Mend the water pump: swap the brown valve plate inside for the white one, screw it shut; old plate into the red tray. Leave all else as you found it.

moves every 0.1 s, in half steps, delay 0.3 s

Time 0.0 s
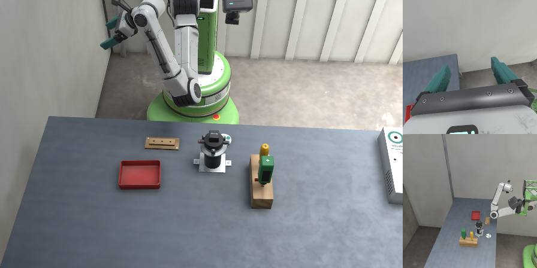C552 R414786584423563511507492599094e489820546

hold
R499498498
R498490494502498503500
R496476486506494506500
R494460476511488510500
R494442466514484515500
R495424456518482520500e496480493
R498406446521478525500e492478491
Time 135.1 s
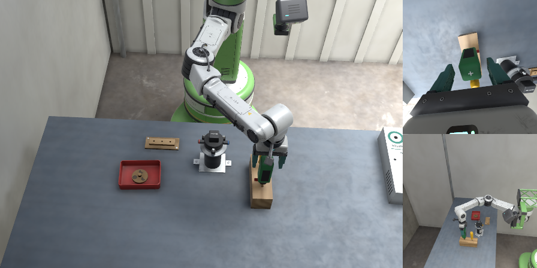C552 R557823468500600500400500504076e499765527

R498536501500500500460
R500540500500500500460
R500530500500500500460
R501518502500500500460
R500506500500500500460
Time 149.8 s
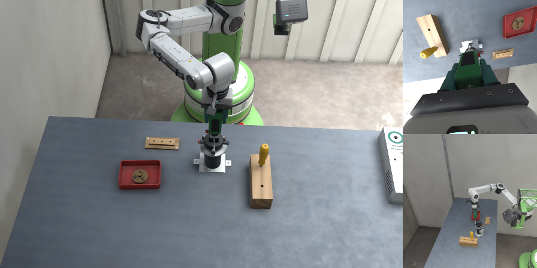C552 R514798495500600500400500504046e461752556

R500514500
hold
hold
hold
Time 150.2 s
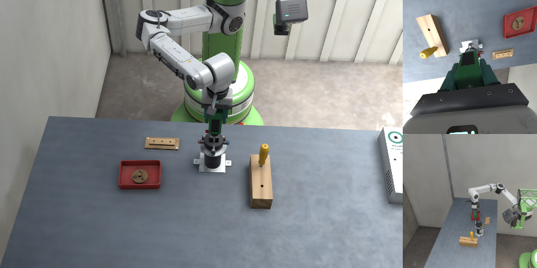C552 R514798495500600500400500504046e461752556

hold
hold
hold
hold
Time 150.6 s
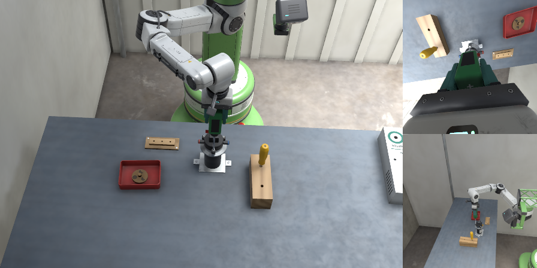C552 R514798495500600500400500504046e461752556

hold
hold
hold
hold
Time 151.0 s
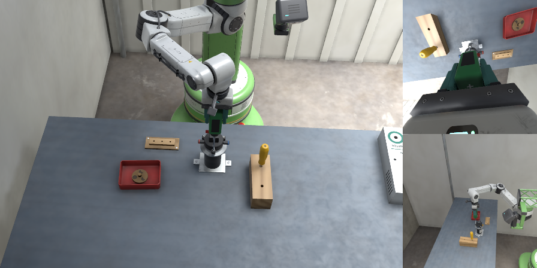C552 R514798495499600500400499503046e461752556

R498510501
R498496501
R498480501
R498462501
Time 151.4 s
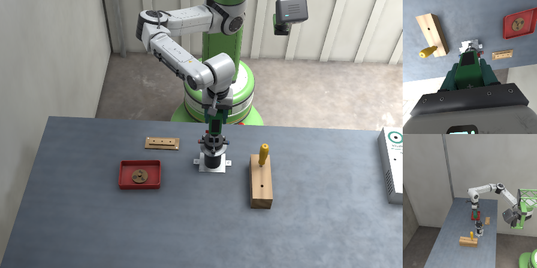C552 R514798495499600500400499503046e461752556

R503444501
R514428496
R529426486
R552482466
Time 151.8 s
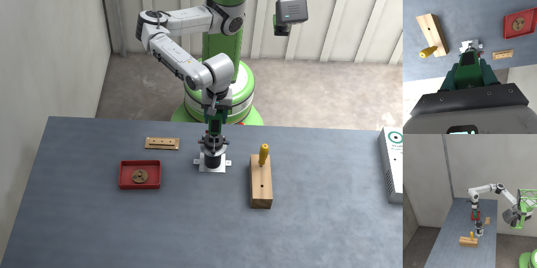C552 R514798494500600500400500503046e460753556

R573502454
R589514449
R590522448
R592530447
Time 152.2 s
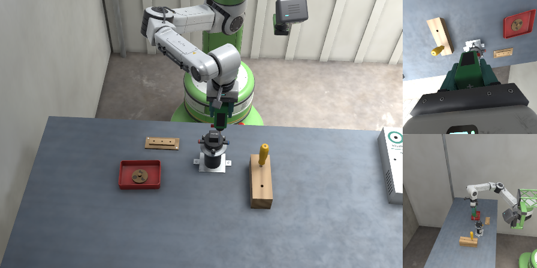C552 R519787491501600500400501504046e467747552

R589536446
R586544448
R577550454
R561554465
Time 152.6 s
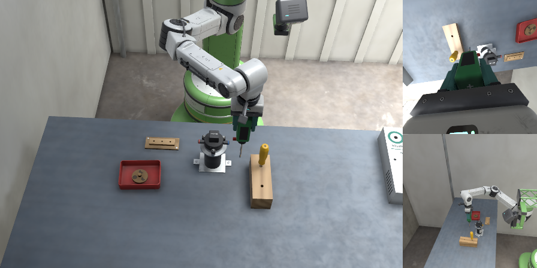C552 R538792480500600500400500504046e483749539

R541554475
R520546487
R507536496
R498518501
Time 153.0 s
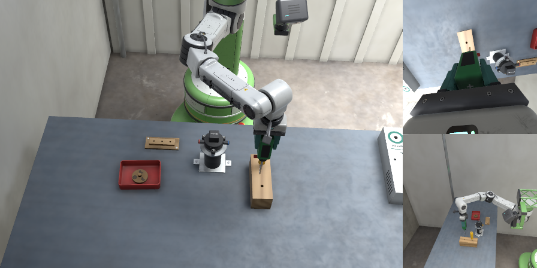C552 R554802470500600500400500504046e498755530

R498506501
hold
hold
hold
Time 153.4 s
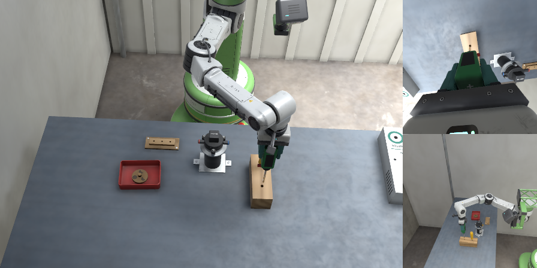C552 R557810468500600500400500504046e500760528

R498508501
R498520501
R498528501
R500526500
R500530500500498500500
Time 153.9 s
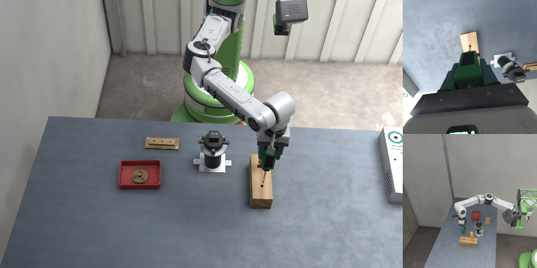C552 R557811468500600500400500504046e500760528

R501534502
R501542502
R500548500
R500544500
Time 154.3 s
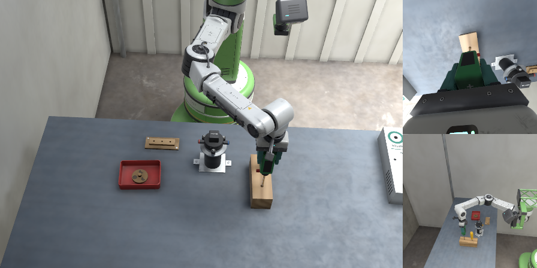C552 R557819468500600500400500504046e499763527

R498532501
R501520502
R501514502
R501506502
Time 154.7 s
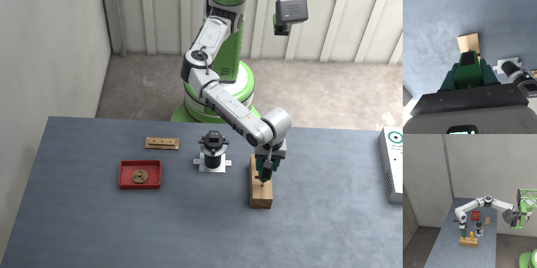C552 R557827468500600500400500503046e498768527

hold
hold
R500500500500500500530
hold
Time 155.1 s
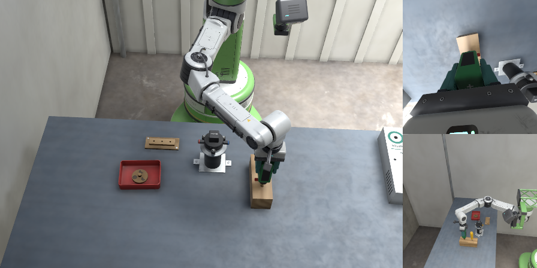C552 R557831468500600500400500503046e498770526

hold
hold
hold
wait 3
R498496501
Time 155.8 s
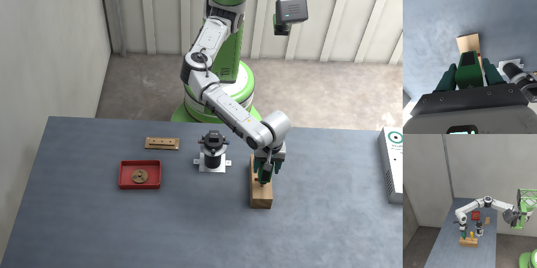C552 R557831468500600500400500503064e498770526

R498480501
R500458500
R500436500
R501424502
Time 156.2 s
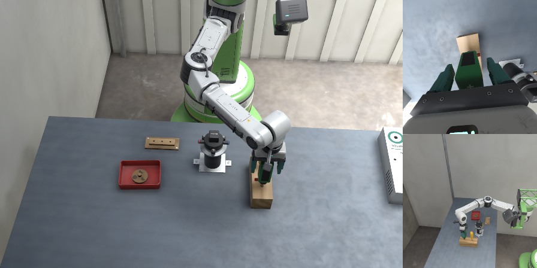C552 R557831468500600500400500503076e498770526

R502432499486500497500
R502450499472500494500
R498456504467500493500
R496454512464500493500e443470533
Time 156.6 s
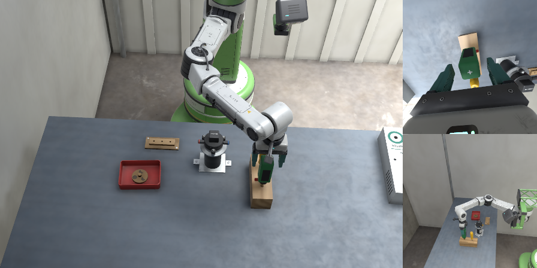C552 R557819468500600500400500503076e498764527

R495452525467500493500
R493454533472500494500
R494464535482500495500
R494476530
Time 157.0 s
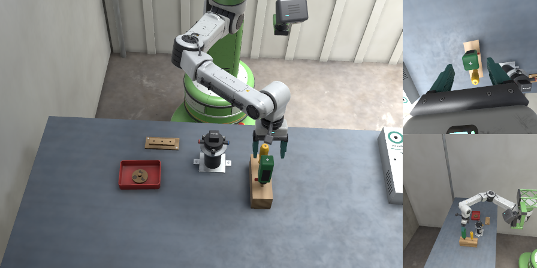C552 R557809469505597477400505503076e489757533

R496488519497500499500
hold
hold
hold
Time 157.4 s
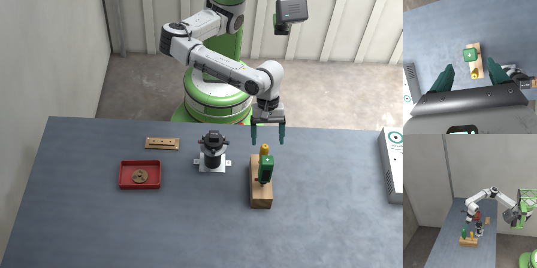C552 R555802476508593463400509502076e480751540

R500500500
hold
hold
hold
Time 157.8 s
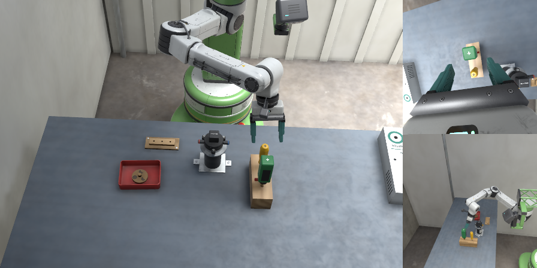C552 R555801477508593463400509502076e480751541

hold
hold
hold
hold
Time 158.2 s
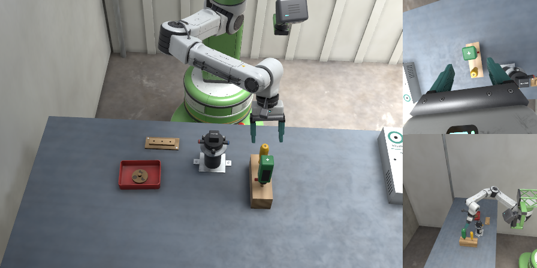C552 R555801477508593463400509502076e480751540

hold
hold
hold
hold
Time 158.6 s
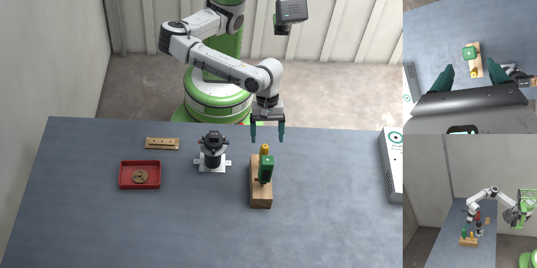C552 R555801477508593463400509502076e480751540

done
